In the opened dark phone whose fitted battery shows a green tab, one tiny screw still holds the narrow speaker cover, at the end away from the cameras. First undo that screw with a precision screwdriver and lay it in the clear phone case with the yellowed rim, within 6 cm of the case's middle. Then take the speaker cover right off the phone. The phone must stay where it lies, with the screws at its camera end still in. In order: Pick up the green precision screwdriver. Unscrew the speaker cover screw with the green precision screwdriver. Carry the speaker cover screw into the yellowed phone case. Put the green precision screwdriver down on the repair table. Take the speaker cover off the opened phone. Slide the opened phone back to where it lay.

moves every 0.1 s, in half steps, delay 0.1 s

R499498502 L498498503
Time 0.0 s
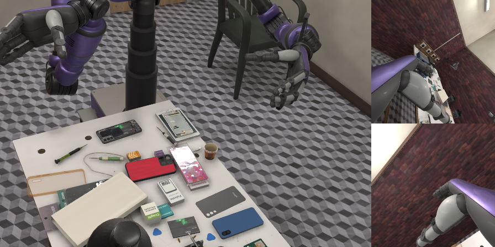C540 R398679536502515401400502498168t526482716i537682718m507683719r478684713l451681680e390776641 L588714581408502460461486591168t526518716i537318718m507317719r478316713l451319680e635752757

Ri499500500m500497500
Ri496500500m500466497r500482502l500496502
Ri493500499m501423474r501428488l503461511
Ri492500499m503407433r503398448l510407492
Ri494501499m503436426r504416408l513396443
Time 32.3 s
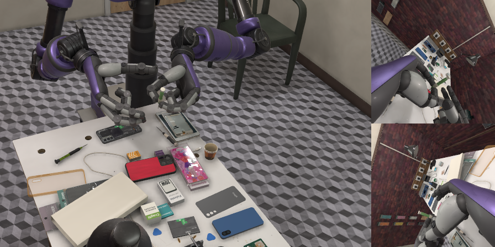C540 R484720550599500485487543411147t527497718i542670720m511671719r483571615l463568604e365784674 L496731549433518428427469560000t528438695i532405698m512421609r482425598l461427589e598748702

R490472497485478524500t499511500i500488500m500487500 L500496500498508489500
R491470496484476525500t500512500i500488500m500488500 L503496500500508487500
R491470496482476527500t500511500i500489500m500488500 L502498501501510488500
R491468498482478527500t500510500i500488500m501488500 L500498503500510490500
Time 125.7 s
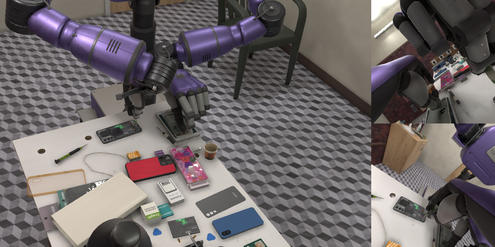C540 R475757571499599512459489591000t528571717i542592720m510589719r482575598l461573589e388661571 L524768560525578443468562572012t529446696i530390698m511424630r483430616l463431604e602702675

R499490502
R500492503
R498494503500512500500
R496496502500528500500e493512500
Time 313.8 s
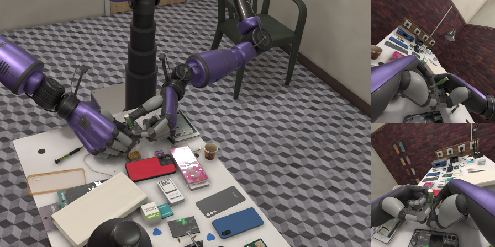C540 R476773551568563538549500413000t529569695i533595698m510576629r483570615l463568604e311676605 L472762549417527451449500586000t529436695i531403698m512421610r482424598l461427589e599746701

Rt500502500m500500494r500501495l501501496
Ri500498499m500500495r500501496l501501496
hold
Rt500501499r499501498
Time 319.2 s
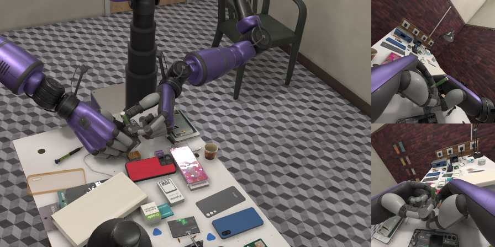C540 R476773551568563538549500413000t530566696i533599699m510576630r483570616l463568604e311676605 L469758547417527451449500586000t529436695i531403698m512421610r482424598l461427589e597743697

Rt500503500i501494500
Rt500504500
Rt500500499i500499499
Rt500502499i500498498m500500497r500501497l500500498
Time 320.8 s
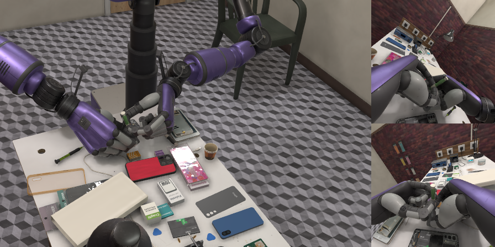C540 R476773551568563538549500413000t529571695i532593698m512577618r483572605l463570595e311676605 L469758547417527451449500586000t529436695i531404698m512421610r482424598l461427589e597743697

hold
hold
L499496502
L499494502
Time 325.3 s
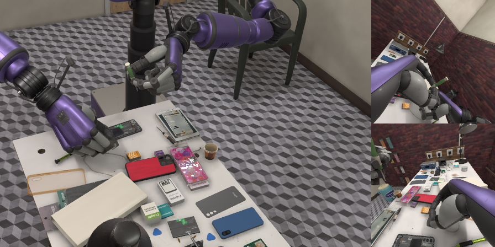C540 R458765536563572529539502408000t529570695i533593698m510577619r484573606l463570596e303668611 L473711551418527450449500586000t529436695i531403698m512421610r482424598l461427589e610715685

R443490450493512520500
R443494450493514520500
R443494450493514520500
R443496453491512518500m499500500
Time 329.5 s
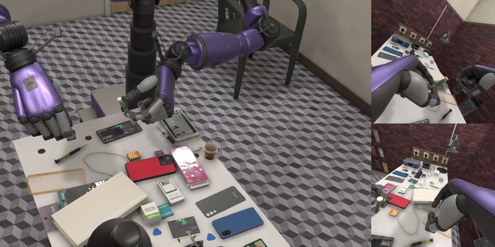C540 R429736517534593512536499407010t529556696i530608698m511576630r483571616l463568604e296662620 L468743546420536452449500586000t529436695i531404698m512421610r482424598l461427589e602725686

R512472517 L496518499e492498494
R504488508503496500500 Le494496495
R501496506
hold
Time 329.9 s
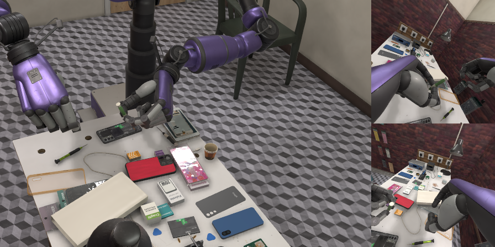C540 R431731519533593515541500409010t529556696i530608698m511576630r483571616l463568604e296661619 L467746545420537452448500586000t530436695i531404698m512421609r482424598l461427589e600727686

L499500502501500498500
hold
Ri499501501
Rt500492508i499512511m499500511
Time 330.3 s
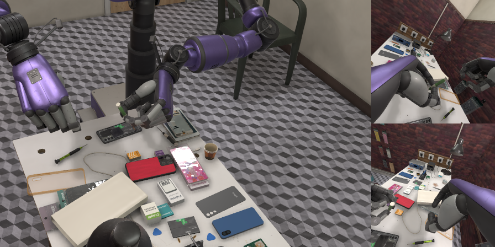C540 R432731519533593515541500409010t529556696i530608698m511576630r483571616l463568604e296661619 L467746545421537452448500586000t530436695i531404698m512421609r482424598l461427589e600726686

Rt499470521i498536522m498511544
Rt498443521i503558519m496553577
Rt498440511i508551508m502593572
Rt499460500i507524500m505585541
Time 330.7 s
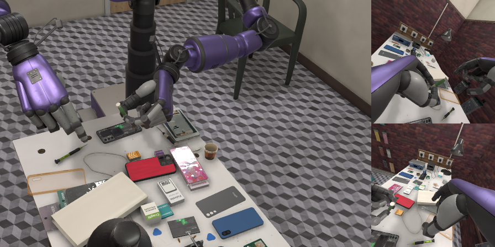C540 R432731519533593515541500409121t527501720i534670721m510627711r483571616l463568604e296661619 L467746545421538452448500586000t530436695i531404698m512421609r482424598l461427589e601726686

Ri505509498m501545508
Rt500493498i505507498m500523500
Ri502506499 Lr500500499
Lr501500499
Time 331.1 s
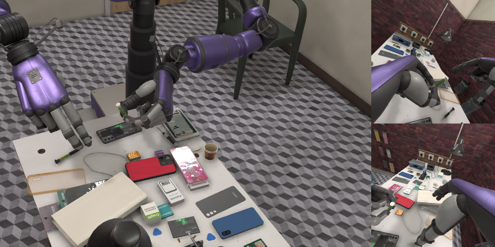C540 R432731519533593515541500409168t527483716i542682719m511681720r483571616l463568604e296661619 L467746545421538452448500586000t530436695i531404698m512421609r482424598l461427589e601726686

R502496504t499510501i500492501m500492499
R507492510500498500500t499517501i500485501m500488499
R515486516500496500500t500515501i500486501m500488500
R525480524499494502500t500512500i500489500m500487501
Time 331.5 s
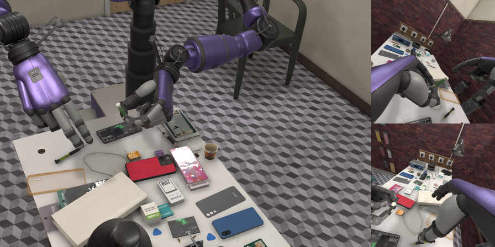C540 R433730521533593516542500409145t526498718i541667720m511671719r483571616l463568604e297661619 L467746545421538452448500586000t530436695i531404698m512421609r483424597l461427589e601726686

R530476527499494502500t500512500i500489500m500487501
R531476528499492502500t500513500i500490500m500488500
R531476528500492500500t500512500i500490500m500488500
R530474527502492501500t500511500i500489500m500488500
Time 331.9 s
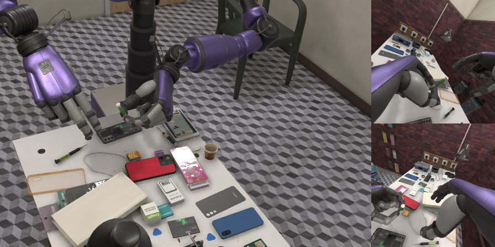C540 R440725526532593516547500412116t526513718i541655720m511655720r483571616l463568604e298660617 L467746545421538452448500586000t530436695i531404698m512421609r483424597l461427589e601726686

R530474527502492501500t500510500i500489500m500488500
R531476528500492500500t500509500i500489500m500488500e532480467
R531476528500492500500t500509500i500489500m500488500
R530474527500492500500t500509500i500488500m500487500
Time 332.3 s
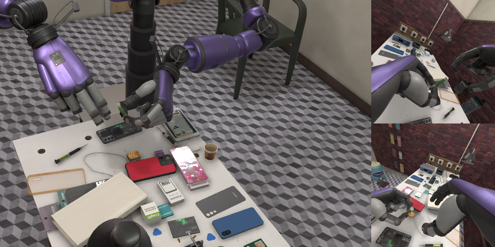C540 R447720532530594518552500414088t526525718i541640720m511639720r483571616l463568604e301657614 L467746545421537452448500586000t530436695i531404698m512421609r483424597l461427589e601726686

R531478528502494501500t500509500i500488500m500487500
R533486530503494500500t500509500i500487500m500487500
R534496528501494498500t500509500i500487500m500487500
R534510525t500510500i500487500m500487500
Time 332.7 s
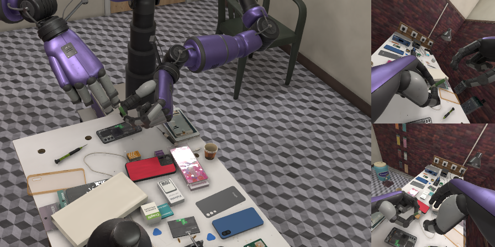C540 R454717538528594520555501417060t526536718i541623720m511622720r483571616l463568604e304656611 L467746545421537452448500586000t530436695i531404698m512421609r483424597l461427589e601726686

R530520523t500510500i500486500m500488500
R527522520t500510500i500493500m500494500
R522518517t500511500i500495500m500496500
R516514512t500501499i500497499m500497499e529488474
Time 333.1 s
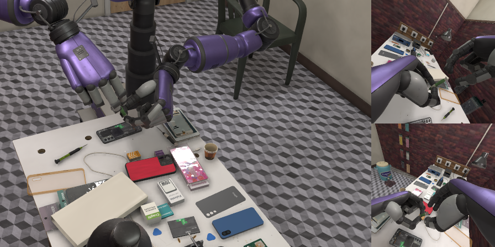C540 R460722542528594520556501417038t526547718i541611720m511611720r483571616l463568604e306656609 L467746545421538452448500586000t530436695i531404698m512421609r483424597l461427589e601726686

R510510510t500501500i500498500m500499500e524488478
R505502506t500501500i500499500m500499500e524498478
Rt500506499i500498499m500498499r500500497l500500498e523496480
Rt500504500i500500499m501500500r499500500l501500500
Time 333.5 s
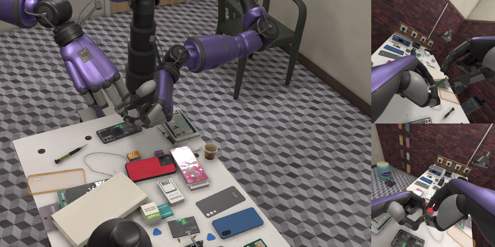C540 R462724543529594520556501417030t527552717i541608719m511608719r483571615l463568604e308655607 L467746545421537452448500586000t530436695i531404698m512421609r483424597l461427589e601726686

Rt500502500i500499500m500500499l501500500
R498500503t500501501i500502501m500501501r500500502l500500501
R495508506502500494500m500501500
R496516509504500488500i500501500
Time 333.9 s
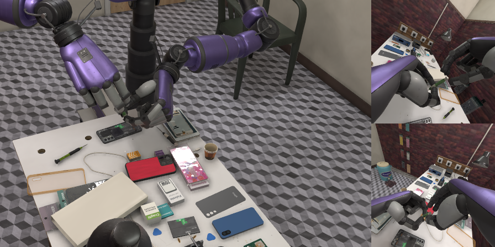C540 R462724543529594520556501417028t527554718i541609719m511609719r483570616l463568604e307655607 L467746545421538452448500586000t530436695i531404698m512421609r483424597l461427589e601726686

R498526509504502488500
R501528508503502492500
R507528510
R510526510500500497500
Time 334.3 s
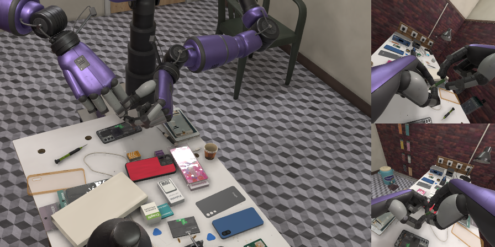C540 R463730545535591523556499417029t527555718i541609719m511609719r483570616l462568604e305658610 L467746545421538452448500586000t530436695i531404698m512421609r483424597l461427589e601726686

R508520509
R502512507
R500502503
hold
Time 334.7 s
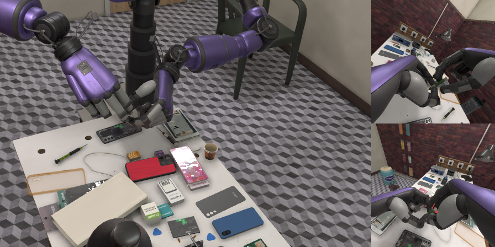C540 R465734546536590523556499417029t527555718i541609719m511609719r483570616l462568604e305659609 L467746545421538452448500586000t530436695i531404698m512421609r483424597l461427589e601726686

hold
Rt500503500i500498500m500499500
Rt500506500i500495500m500495500
Ri500495500
Rt500506500i500495500m500495500
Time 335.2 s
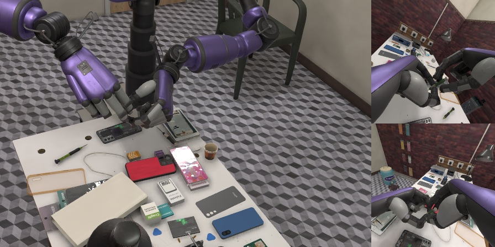C540 R465734546536590523556499417019t527560718i541605719m511605719r483570616l462568604e305659609 L467746545421538452448500586000t530436695i531404698m512421609r483424597l461427589e601726686

Rt499505500i500495500m500495500
Rt499505500i500495500m500495500
Rt500505500i500495500m500495500
Rt500505500i500495500m500495500
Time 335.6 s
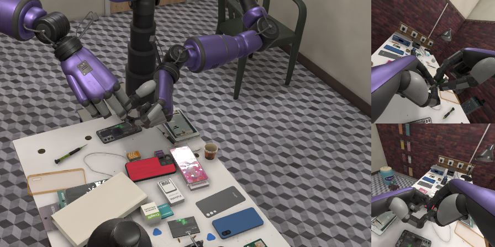C540 R465734546536590523555499417007t526566718i541599720m511599719r483570616l462568604e305659609 L467746545421538452448500586000t529436695i531404698m512421609r483424597l461427589e601726686

Rt500505500i500494500m500495500
Rt500500499i500494500m500500499
Rt500504498i500499499m500498498r500500499
Rt501510497i499498499m500495498r500500496l501501497
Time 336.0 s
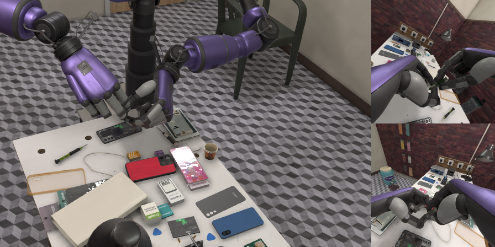C540 R465734546536590523555499417002t526567718i541592719m511598719r483570616l462568604e305659609 L467746545421537452448500586000t530436695i531404698m512421609r483424597l461427589e601726686

Rt501514496i499497498m499493498r500500495l501501495
Rt501514496i499496498m499492497r500500495
Rt501512496r500500495l501501496
Rt500508498i499498500m500494498r500501495l501501496
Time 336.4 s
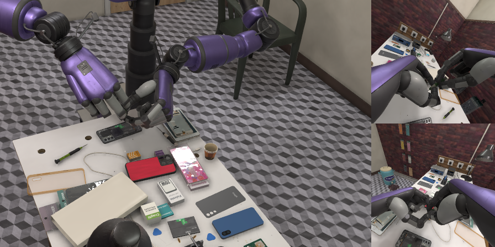C540 R465734546536590523556499417000t527571717i541592718m511597719r483570610l463569599e305659609 L467746545421538452448500586000t530436695i531404698m512421609r483424597l461427589e601726686

Ri499498500r500501495l501501496
Rr499501495l500501496
Ri500498499m500494497r499501495l500501496
hold
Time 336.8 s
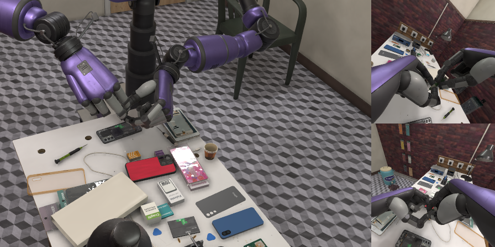C540 R465734546536590522556498417000t527570718i541592719m511597720r483571603l462571593e305659609 L467746545421538452448500586000t530436695i531404698m512421609r483424597l461427589e601726686

Rr500501496l500501496
hold
Rr500502497l500502498
hold
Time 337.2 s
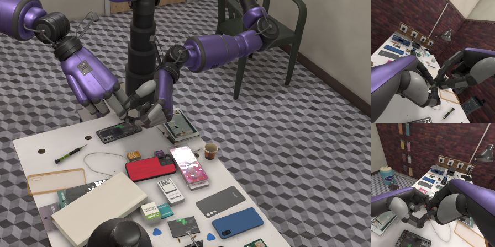C540 R465734546536590523556499417000t527570718i541592719m511597720r483572599l462573589e305659609 L467746545421538452448500586000t530436695i531404698m512421609r483424597l461427589e601726686

Rr499503499
Lt500492498i502511494r499500500
Lt500496499i501505497
Lt500501500i500499500r501500500
Lt500502500i500499500r501500500
Lt501503500i500498500
